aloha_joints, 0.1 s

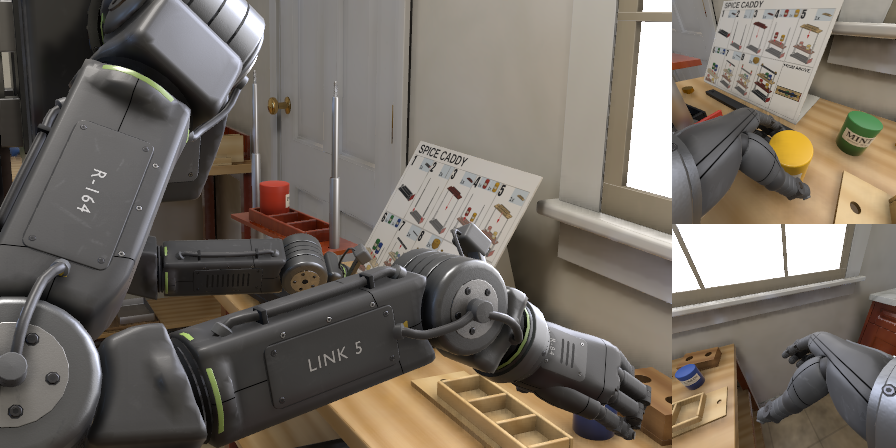R joints -44 34 26 135 36 -42 66, 371 -332 211, 45 54 -71, 77 -64 0, 72, tips 13 -3 105, 18 81 106, 3 82 105, -11 82 102, -24 83 89. L joints -10 12 -9 101 -16 -38 91, 498 211 57, 55 -44 -71, -63 -78 0, 72, tips 12 3 105, 18 -82 106, 3 -81 105, -10 -82 102, -23 -81 89. Torso joints 831. Base. Camera -90 -867 526, 39 89 -24, 92 -40 1
[-0.172, 0.217, -0.163, 1.754, -0.275, -0.657, 1.595, 0.89, 0.012, 0.003, 0.105, 0.018, -0.082, 0.106, 0.003, -0.081, 0.105, -0.010, -0.082, 0.102, -0.023, -0.081, 0.089, -0.760, 0.596, 0.460, 2.364, 0.634, -0.726, 1.158, 0.89, 0.013, -0.003, 0.105, 0.018, 0.081, 0.106, 0.003, 0.082, 0.105, -0.011, 0.082, 0.102, -0.024, 0.083, 0.089, 0.831, 0.000, 0.000, 0.000]

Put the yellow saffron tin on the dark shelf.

[-0.166, 0.208, -0.163, 1.737, -0.285, -0.647, 1.596, 0.89, 0.012, 0.003, 0.105, 0.018, -0.082, 0.106, 0.003, -0.082, 0.105, -0.010, -0.082, 0.102, -0.023, -0.082, 0.089, -0.760, 0.596, 0.460, 2.363, 0.634, -0.725, 1.158, 0.90, 0.013, -0.004, 0.105, 0.018, 0.081, 0.106, 0.003, 0.081, 0.105, -0.011, 0.082, 0.102, -0.024, 0.083, 0.089, 0.831, 0.000, 0.000, 0.000]
